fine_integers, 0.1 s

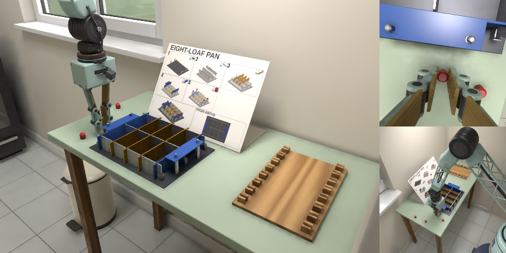R 670 59 28, 0 0 -100, -100 0 0, 19. Base. Camera 106 -791 542, 69 55 -47, 62 -78 -1
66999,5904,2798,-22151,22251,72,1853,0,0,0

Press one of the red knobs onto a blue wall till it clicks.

66939,5824,4348,-22145,22242,62,34,0,-2,-3
